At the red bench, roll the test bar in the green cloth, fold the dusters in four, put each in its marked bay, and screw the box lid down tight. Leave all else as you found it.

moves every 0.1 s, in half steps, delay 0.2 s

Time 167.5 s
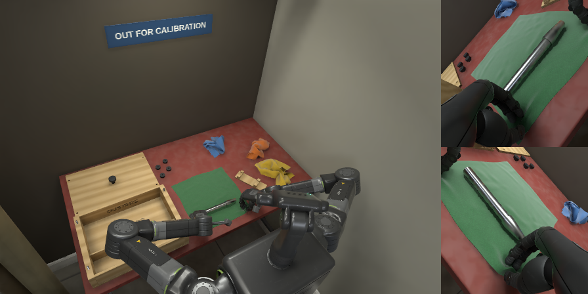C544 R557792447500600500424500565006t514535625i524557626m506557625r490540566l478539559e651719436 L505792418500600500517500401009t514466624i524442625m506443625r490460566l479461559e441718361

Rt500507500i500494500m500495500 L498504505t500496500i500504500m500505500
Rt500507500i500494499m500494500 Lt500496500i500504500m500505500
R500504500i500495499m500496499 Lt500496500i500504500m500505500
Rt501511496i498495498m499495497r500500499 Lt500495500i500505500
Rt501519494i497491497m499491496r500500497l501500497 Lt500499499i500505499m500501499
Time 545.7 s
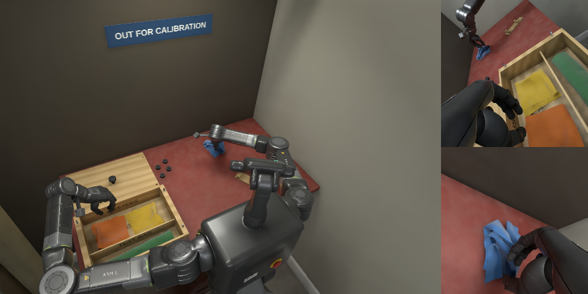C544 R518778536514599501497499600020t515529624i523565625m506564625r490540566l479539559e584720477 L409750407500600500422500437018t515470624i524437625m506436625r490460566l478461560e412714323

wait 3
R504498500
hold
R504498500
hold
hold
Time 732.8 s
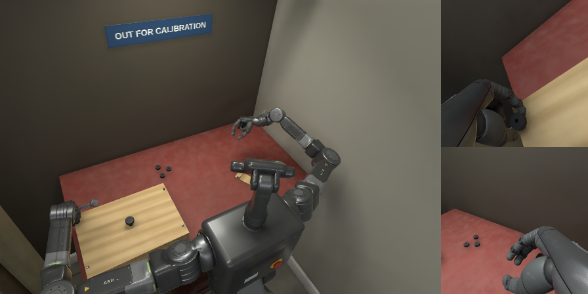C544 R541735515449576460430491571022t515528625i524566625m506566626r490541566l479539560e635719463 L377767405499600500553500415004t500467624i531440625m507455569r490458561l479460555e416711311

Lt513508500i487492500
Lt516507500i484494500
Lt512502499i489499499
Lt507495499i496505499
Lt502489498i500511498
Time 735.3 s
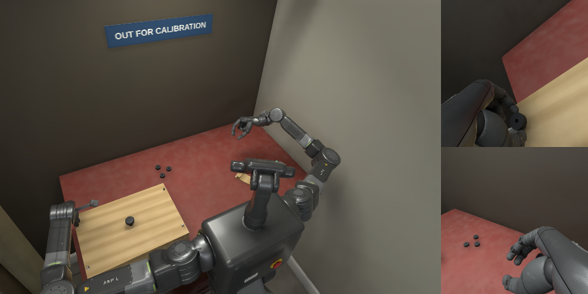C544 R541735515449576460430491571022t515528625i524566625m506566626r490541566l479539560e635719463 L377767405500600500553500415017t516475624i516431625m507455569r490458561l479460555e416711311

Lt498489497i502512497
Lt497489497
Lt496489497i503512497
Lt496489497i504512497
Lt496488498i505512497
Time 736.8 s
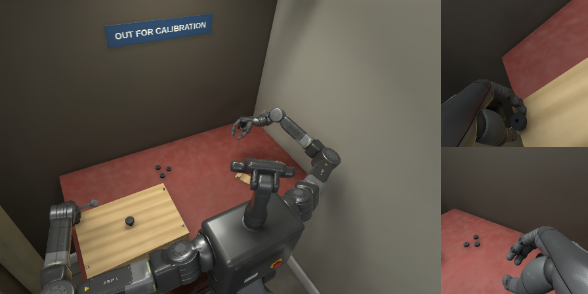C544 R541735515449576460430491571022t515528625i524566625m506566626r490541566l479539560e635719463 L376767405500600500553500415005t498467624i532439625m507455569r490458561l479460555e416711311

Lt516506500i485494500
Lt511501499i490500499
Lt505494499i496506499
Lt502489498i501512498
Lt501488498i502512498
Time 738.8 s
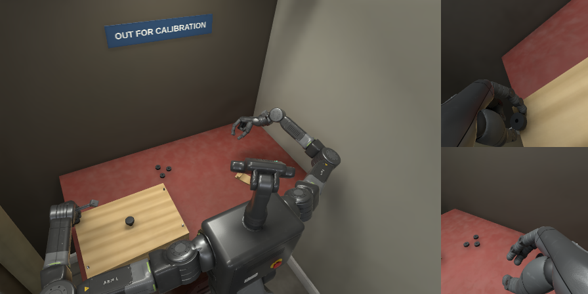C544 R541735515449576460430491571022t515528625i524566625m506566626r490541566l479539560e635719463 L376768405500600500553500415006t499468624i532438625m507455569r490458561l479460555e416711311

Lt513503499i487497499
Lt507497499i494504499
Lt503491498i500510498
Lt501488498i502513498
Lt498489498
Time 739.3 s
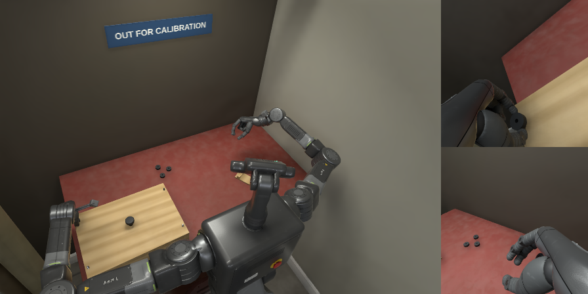C544 R541735515449576460430491571022t515528625i524566625m506566626r490541566l479539560e635719463 L377768405500600500553500415014t516473624i515433625m507455569r490458561l479460555e416711311

Li502511498
Lt497489497i503511497
Lt496489497i504511497
Lt495487498i505512497
Lt495486498i505513497
Lt496485498i504513497
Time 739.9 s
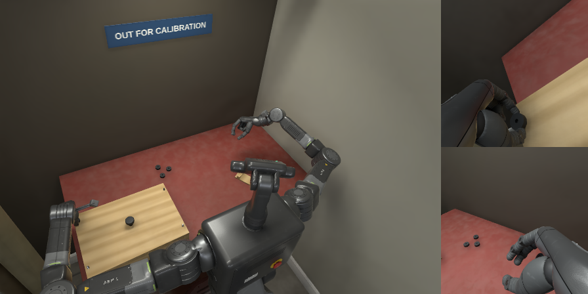C544 R541735515449576460430491571022t515528625i524566625m506566626r490541566l479539560e635719463 L377767405500600500553500415011t513471624i518435625m507455569r490458561l479460555e416711311

Lt499485498i502513497
Lt501485498i500513497
Lt497497499i503502499
Lt496500499i504499499
Lt496501500i503498500
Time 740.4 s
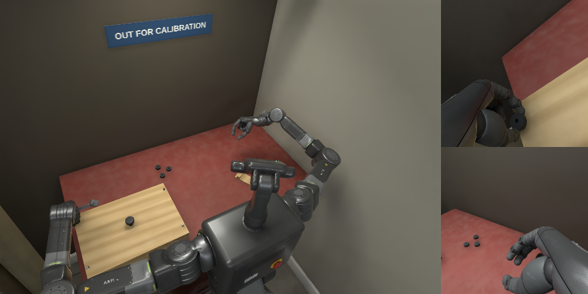C544 R541735515449576460430491571022t515528625i524566625m506566626r490541566l479539560e635719463 L377767405500600500553500415004t503467625i528440626m507455569r490458561l479460555e416711311

Lt501504500i499495500
Lt508508500i491492500
Lt515508500i485492500
Lt516506500i486495500
Lt510499499i492502499
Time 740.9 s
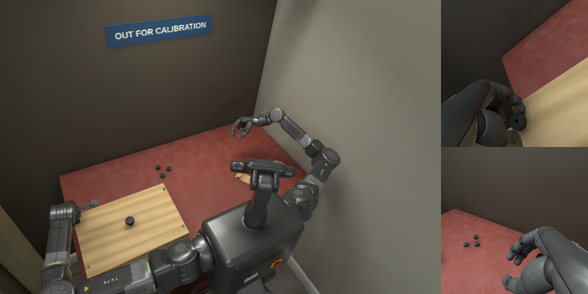C544 R541735515449576460430491571022t515528625i524566625m506566626r490541566l479539560e635719463 L376768405500600500553500415010t502470624i529435625m507455569r490458561l479460555e416711311

Lt504492499i497508499
Lt501488498i501513498
Lt498488498i502512498
hold
Lt497489497i503511497
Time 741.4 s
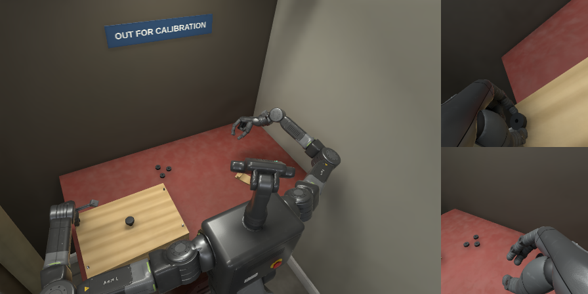C544 R541735515449576460430491571022t515528625i524566625m506566626r490541566l479539560e635719463 L377768405500600500553500415013t517472624i515434625m507455569r490458561l479460555e416711311

Lt497488497i504512497
Lt496487497i505512497
Lt495486498i505513497
Lt496485498i504514497
Lt497485498i502514497
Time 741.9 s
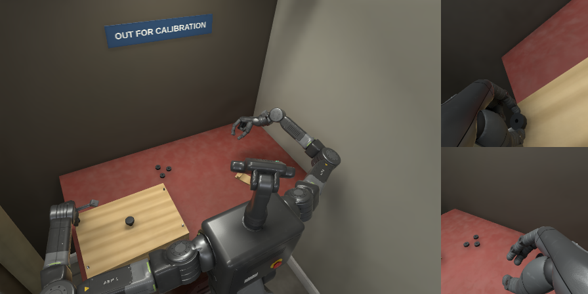C544 R541735515449576460430491571022t515528625i524566625m506566626r490541566l479539560e635719463 L377767405500600500553500415011t511471624i521435625m507455569r490458561l479460555e416711311

Lt499485498i500513497
Lt496496499i502503499
Lt496499499i504500499
Lt496501499i505498499
Lt498503500i501497500
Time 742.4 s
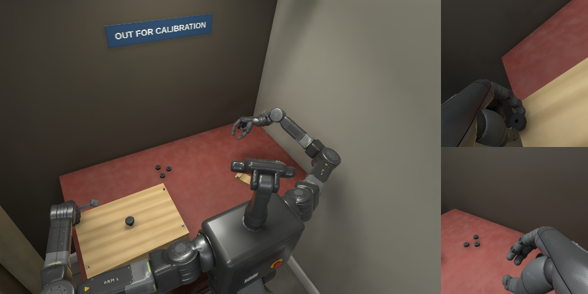C544 R541735515449576460430491571022t515528625i524566625m506566626r490541566l479539560e635719463 L377767405500600500553500415004t501467624i529440625m507455569r490458561l479460555e416711311

Lt505507500i494494500
Lt513508500i487492500
Lt517506500i485494500
Lt512502500i489499500
Lt506495499i495505499
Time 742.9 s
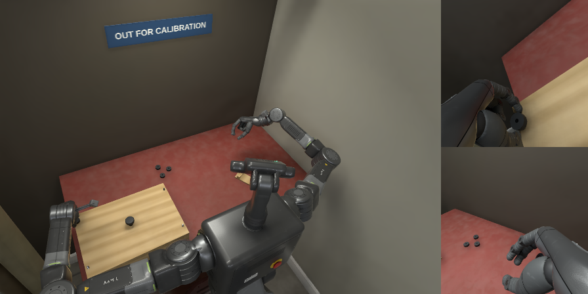C544 R541735515449576460430491571022t515528625i524566625m506566626r490541566l479539560e635719463 L376768405500600500553500415015t508473624i523432625m507455569r490458561l479460555e416711311

Lt502489498i500511498
Lt501488498i502512498
Lt498490498i502511498
Lt497490498
Lt496489497i503511497
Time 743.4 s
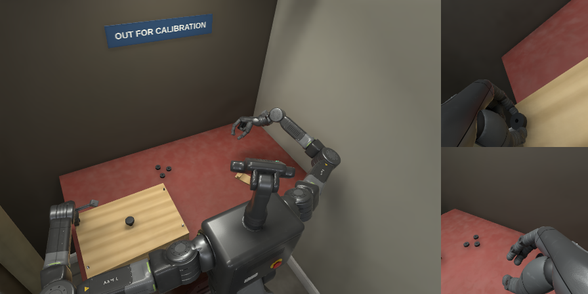C544 R541735515449576460430491571022t515528625i524566625m506566626r490541566l479539560e635719463 L376768405500600500553500415011t517471624i515434625m507455569r490458561l479460555e416711311

Lt496488497i505511497
Lt496487497i506512497
Lt496486498i505513497
Lt497486498i503513497
Lt499486498i501513497
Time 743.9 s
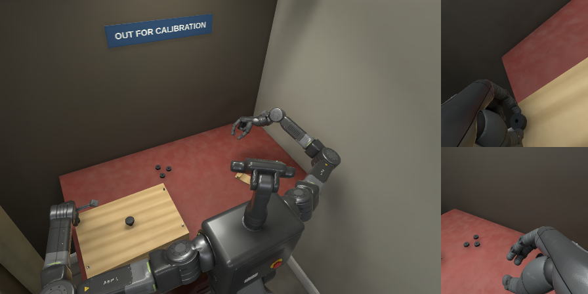C544 R541735515449576460430491571022t515528625i524566625m506566626r490541566l479539560e635719463 L377768405500600500553500415009t509470624i522436625m507455569r490458561l479460555e416711311

Lt501486498
Lt496498500i503501500
Lt495501500i505498500
Lt497502500i504497500
Lt502506500i498494500
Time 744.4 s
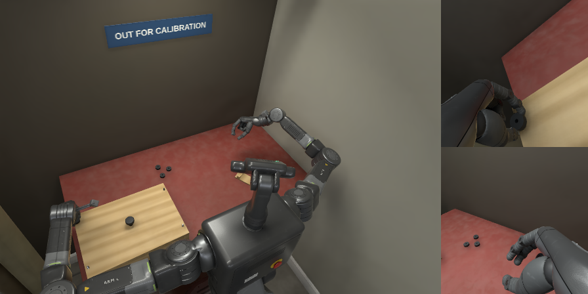C544 R541735515449576460430491571022t515528625i524566625m506566626r490541566l479539560e635719463 L377767405500600500553500415003t501466624i529440625m507455569r490458561l479460555e416711311

Lt510508500i490492500
Lt516508500i485493500
Lt515504500i487497500
Lt509498499i493503499
Lt503491498i498509498
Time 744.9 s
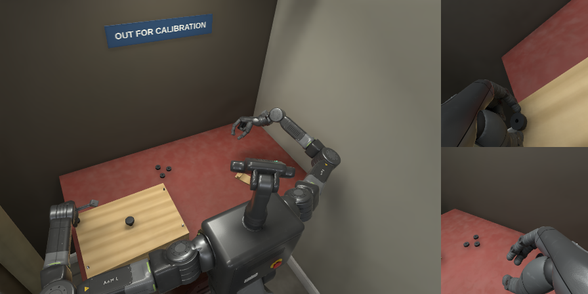C544 R541735515449576460430491571022t515528625i524566625m506566626r490541566l479539560e635719463 L376768405500600500553500415016t511474624i519431625m507455569r490458561l479460555e416711311

Lt501488498i501513498
Lt498489498i502511498
Lt497490498i502511498
Lt497490497i503511497
Lt496489497i504511497
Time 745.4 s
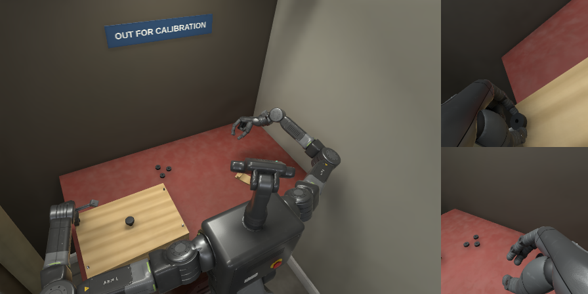C544 R541735515449576460430491571022t515528625i524566625m506566626r490541566l479539560e635719463 L377767405500600500553500415011t516471624i515435625m507455569r490458561l479460555e416711311

Lt495488498i505512497
Lt495487498i505512497
Lt496486498i504513497
Lt498485498i503513497
Lt500485498i501513497
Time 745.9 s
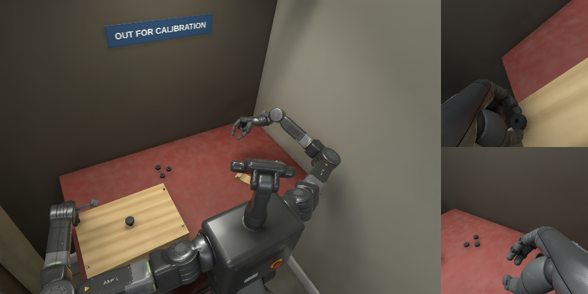C544 R541735515449576460430491571022t515528625i524566625m506566626r490541566l479539560e635719463 L377767405500600500553500415009t508470624i523437625m507455569r490458561l479460555e416711311

Lt496496500i503503500
L500500500t495500500i503499500
Lt496501499i504498499
Lt500504499i500496499
Lt507507500i493493500
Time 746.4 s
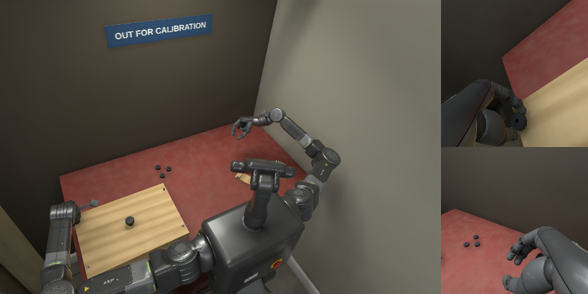C544 R541735515449576460430491571022t515528625i524566625m506566626r490541566l479539560e635719463 L377767405500600500553500415004t499466624i531440625m507455569r490458561l479460555e416711311

Lt514509500i486492500
Lt516506500i485494500
Lt511501500i490500500
Lt505494499i496506499
Lt502488498i501512498
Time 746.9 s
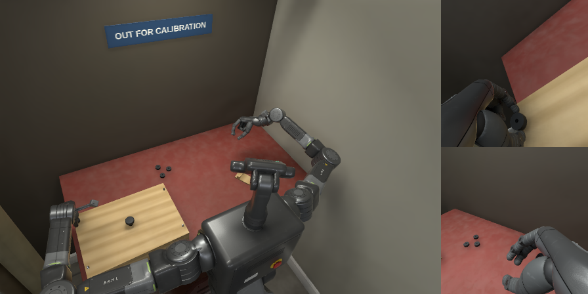C544 R541735515449576460430491571022t515528625i524566625m506566626r490541566l479539560e635719463 L377768405500600500553500415017t514475624i517430625m507455569r490458561l479460555e416711311

Lt501488498i502512498
Lt498489498i502511498
hold
Lt497489497i502511497
Lt497489497i504511497
Lt496488497i504512497
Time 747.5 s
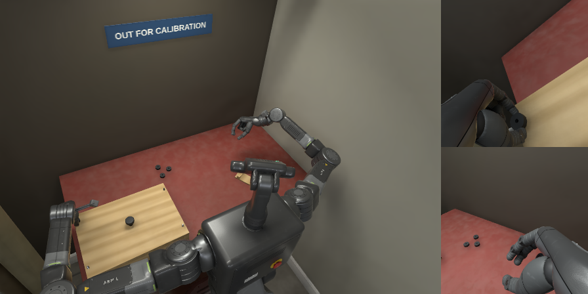C544 R541735515449576460430491571022t515528625i524566625m506566626r490541566l479539560e635719463 L377768405500600500553500415011t515471624i515434625m507455569r490458561l479460555e416711311

Li504512497
Lt497487497
Li502512496
hold
Lt497500500i503500500
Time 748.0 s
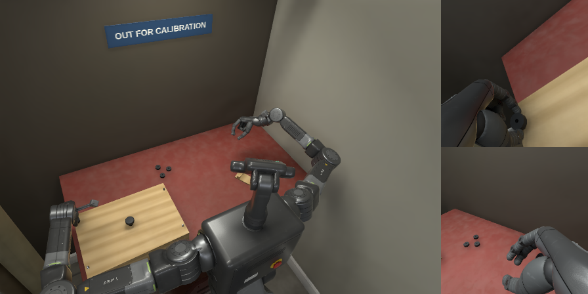C544 R541735515449576460430491571022t515528625i524566625m506566626r490541566l479539560e635719463 L377768405500600500553500415010t509471624i521435625m507455569r490458561l479460555e416711311

Lt497503500i503497500
Lt498503500i501496500
Lt502503500i497496500
Lt508503500i493497500
Lt510502500i490498500
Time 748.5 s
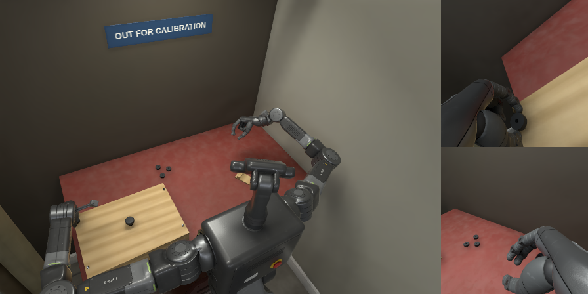C544 R541735515449576460430491571022t515528625i524566625m506566626r490541566l479539560e635719463 L376768405500600500553500415014t505473624i525433625m507455569r490458561l479460555e416711311

Lt509500500i493500500
Lt505496499i497505499
Lt502490498i501510498
Lt500487498i501513498
Lt497489498i501511498
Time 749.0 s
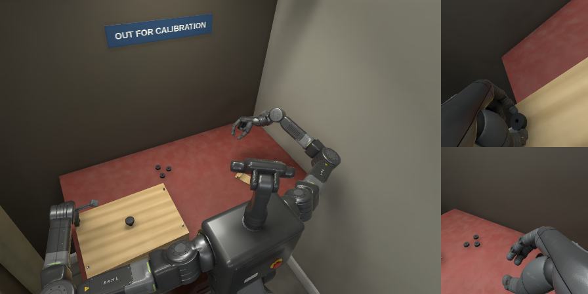C544 R541735515449576460430491571022t515528625i524566625m506566626r490541566l479539560e635719463 L377768405500600500553500415014t517473624i515433625m507455569r490458561l479460555e416711311

hold
Li502510497
hold
Lt498490497i503510497
hold
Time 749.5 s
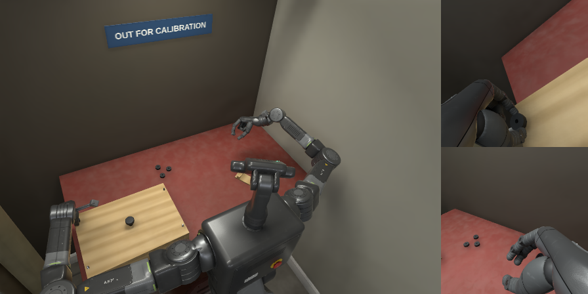C544 R541735515449576460430491571022t515528625i524566625m506566626r490541566l479539560e635719463 L377767405500600500553500415011t515471624i515435625m507455569r490458561l479460555e416711311

Lt498490497
hold
Li502510497
Lt499501500i501499500
Lt499504500i501496500
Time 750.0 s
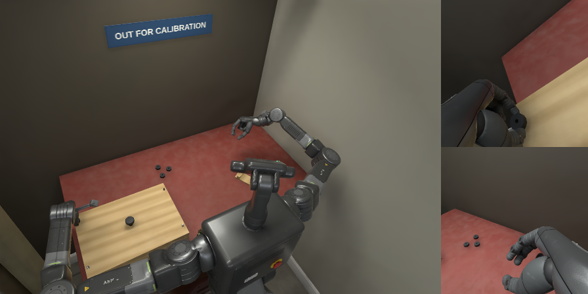C544 R541735515449576460430491571022t515528625i524566625m506566626r490541566l479539560e635719463 L377768405500600500553500415011t514471624i517435625m507455569r490458561l479460555e416711311

Lt499504500i501496500
Lt500503500i499497500
Lt502502500i497498500
Lt504501500i496499500
hold
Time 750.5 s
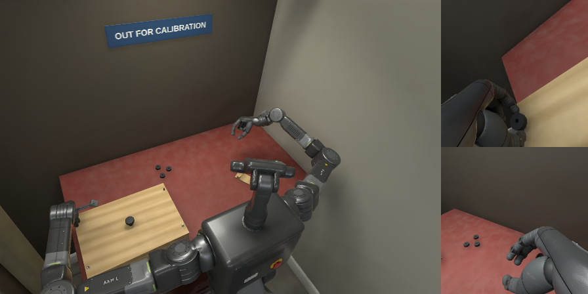C544 R541735515449576460430491571022t515528625i524566625m506566626r490541566l479539560e635719463 L376768405500600500553500415017t513475624i518431625m507455569r490458561l479460555e416711311

Lt503497500i499503500
Lt501492499i500509499
Lt500487498i501513498
Lt498488498i502512498
hold
